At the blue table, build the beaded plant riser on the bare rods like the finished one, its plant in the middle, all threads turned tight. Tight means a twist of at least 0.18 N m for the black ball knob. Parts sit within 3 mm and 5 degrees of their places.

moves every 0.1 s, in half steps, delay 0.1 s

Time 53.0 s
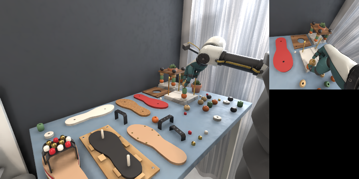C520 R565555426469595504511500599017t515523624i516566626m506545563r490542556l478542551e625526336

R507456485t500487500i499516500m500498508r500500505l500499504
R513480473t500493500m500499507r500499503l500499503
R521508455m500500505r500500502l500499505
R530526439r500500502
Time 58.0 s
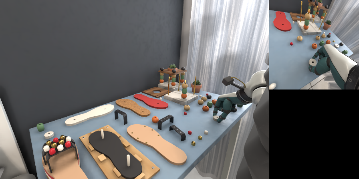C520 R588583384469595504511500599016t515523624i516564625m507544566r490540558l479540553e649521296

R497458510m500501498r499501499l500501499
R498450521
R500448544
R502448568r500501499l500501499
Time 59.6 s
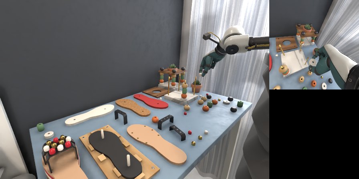C520 R591547437469595503511500599016t515523624i516564625m507545563r490542556l478542551e657500351

R500504510
hold
hold
hold
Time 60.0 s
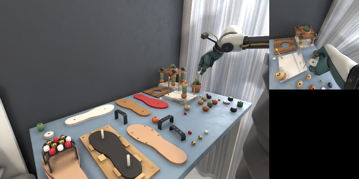C520 R591546442469595503511500599016t515523624i516564625m507545563r490542556l478542551e655501353

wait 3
R499496496
Rt502511498
R499496498
hold
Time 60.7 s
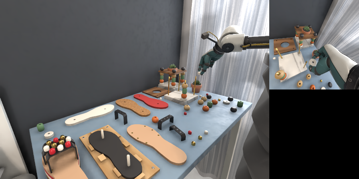C520 R591546442469595504511500599016t515523624i516564625m507545563r490542556l478542551e655501352

hold
hold
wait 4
R487500499499500498500
R474502502
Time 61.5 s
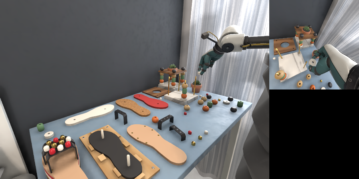C520 R591546442469595504511500599016t516523624i516564625m507545563r490542556l478542551e655501352

R468502504497500500500
R472500503
R483502500499500498500
R493506498
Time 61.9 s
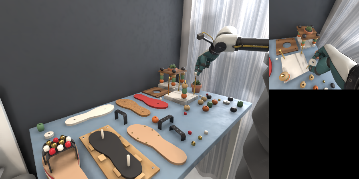C520 R586547443470595502511501599016t516523624i516564625m507545563r490542556l478542551e647508352

R499506498
R499504498
R499504498
R499504498
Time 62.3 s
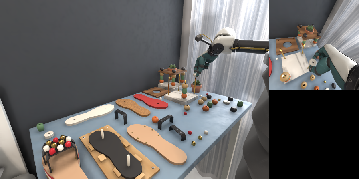C520 R585549443470595502511502599016t516523624i516564625m507545563r490542556l478542551e645509351

R499502498
hold
hold
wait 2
R498512497
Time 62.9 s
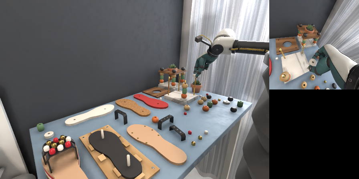C520 R585550443470595502511501599016t516523624i516564625m507545563r490542556l478542551e645510351

R498528497
R499550498
R499564498
R498574497
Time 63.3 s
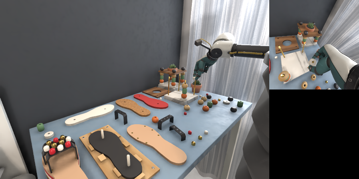C520 R585554443470595502511501599016t516523624i515564626m507545563r490542556l478542551e642513349

R496574498
R499564498
R499552498
R499536498
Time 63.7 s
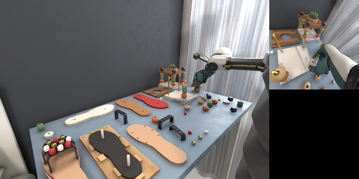C520 R585569443470595502511502599016t516523624i515564626m507545563r490542556l478542551e635518345

R499524498
R499510498
hold
hold
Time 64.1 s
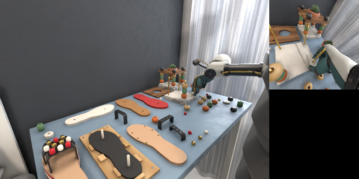C520 R585577443470595502511502599016t516523624i515564626m507545563r490542556l478542551e632520345

Rt501509498i501492498
R499492498t500503500i500497500
R499478498t500499500i500501500
R499458498t500497500i500503500
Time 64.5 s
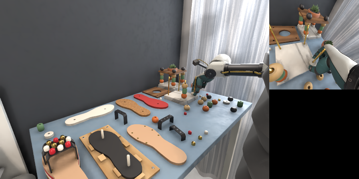C520 R585577443470595502511502599017t516523625i515565626m507545563r490542556l478542551e632520344

R499432498t500495500i500505500
R499410498t500483499i500520499m500499505r500500503l500499503
R499398498t500488500i500517500m500499506r500499504
R500398497m500500506r500498507l501498506
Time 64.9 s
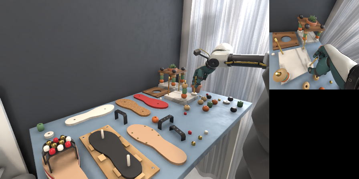C520 R585565443470595502511501599027t516517625i515573626m507544564r490542557l478541551e638517347

R502416496t500499500i500503500m499500506r500499504l500499503
R504442492m499500505r500500504
R511474485m500500504r500500502l500500502
R521504475m500500502r500500502
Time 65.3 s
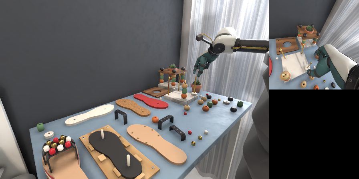C520 R586548442470596502511501599040t516509624i515585626m506544572r490541563l478540556e646509351

R536532461r500500502
R546550451501500502500r500500502l501500502
R554562441r500499501
R555568440501500502500
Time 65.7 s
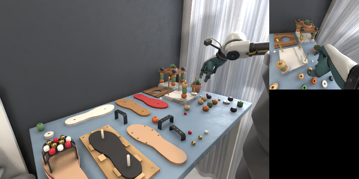C520 R593554435470595502511501599040t516509624i515585626m506544574r490541565l478539558e657503348

R549564445
R541558455
R525548470
R511536485
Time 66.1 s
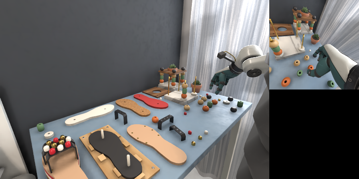C520 R604568424469595503511501599040t516509624i515585626m506544574r490540566l479539559e666499339

R501520494
R499506498
hold
hold
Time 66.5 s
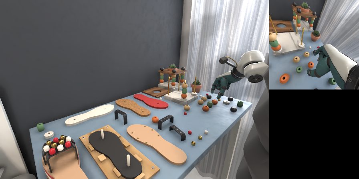C520 R605572422469595503511501599040t516509624i515585626m506544574r490540566l479539559e665502336

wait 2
R497496502503500500500
hold
R498498501500500500500
hold
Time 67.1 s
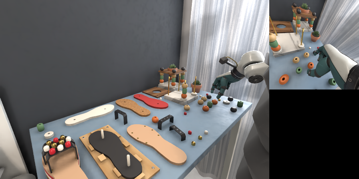C520 R605572423469595504511500599040t516509624i515585626m506544574r490540566l479539559e665502336

hold
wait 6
R498512497t500505500i500496500
R499526496
R499534496i500496500
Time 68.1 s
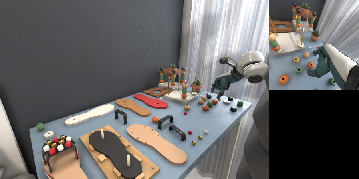C520 R605573423469595503511500599039t516509624i515584626m506544574r490540566l479539559e665503335

R500532497t500504500i500495500
R499528498i500495500
R497524500t500503500i500495500
R499514498t500504500i500494500
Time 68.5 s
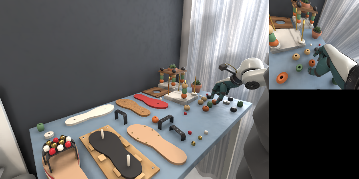C520 R605580422469595503511500599031t515515624i515578626m506544574r490540566l479539559e660509332

Ri500494500
Rt500504500i500494500
Rt500504500i500494500
Rt500504500i500494500
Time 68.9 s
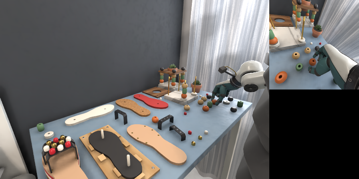C520 R605582422469595503511500599024t516519624i515571626m506544574r490540566l479539559e659511331

Rt500504500i500494500
R497498500t499504500i500493500
Rt499504500i500493500
Rt500502500i500496499
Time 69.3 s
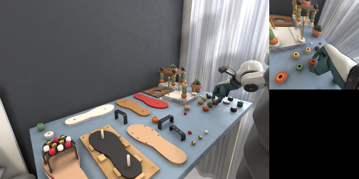C520 R605582422469595503511500599016t515523624i515565626m506544574r490540566l479539559e659511331

Rt501506498i501493497m500500499r500500499l500500499
Rt501511497i502489496m500500497r500500497l500500497
Ri502490497
R497494500t500512498m500500497r500500497
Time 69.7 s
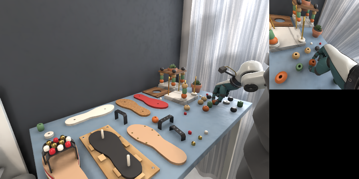C520 R605582422469595503511500599015t515523624i516562625m506544573r490540565l479539558e658511331

R497478500i501490497m500500497r500500497l501501498
R495458504t501511498m500500497l501501498
R489436515m500500497r500500497l501501498
R478422528m500500497r500500497l500500498
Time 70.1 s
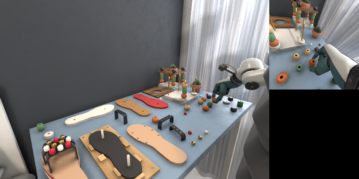C520 R605578423469595503511500599014t515524624i516563625m506544569r490540561l479540555e661508333

R467410544
R459406552m500500497r500501498l500500498
R457408553
R457408553
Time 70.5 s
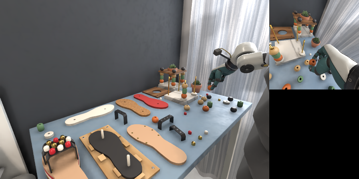C520 R600562430469595503511500599014t515524624i515563625m506544566r490540558l479540553e663500343

R464420546m500501498r499501499l500501499
R472440536
R482466523
R488490511r500501499
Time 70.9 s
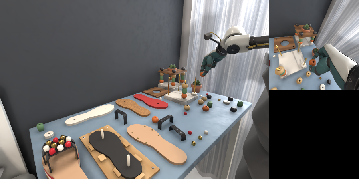C520 R592546440469595503511500599015t516524624i515563625m506545563r490541557l478541552e658498352

R495500504
hold
hold
hold
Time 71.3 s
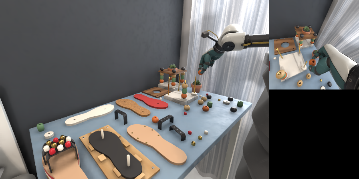C520 R591545442469595503511500599015t516524624i515563625m506545563r490542556l478541551e656500353

hold
hold
R498498497
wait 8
R487500502
R476502505497500500500
R469502505
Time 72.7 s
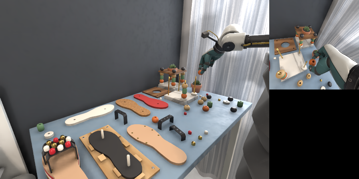C520 R591545441469595503511500599015t516524624i515563625m506545563r490542556l478541551e655501353

R472502506
R480504503499500498500
R493504500
R499504498
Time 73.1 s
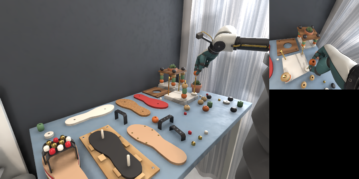C520 R585547443470595502511502599015t516524624i515563625m506545563r490542556l478541551e646508352

R500506497
R499506498
R499504498
hold
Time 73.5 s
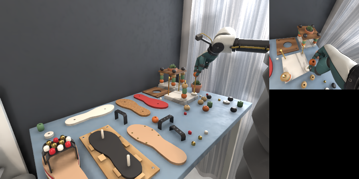C520 R585548443470595501511502599015t516524624i515563625m506545563r490542556l478541551e645509352

R499500498
R499498498
hold
hold
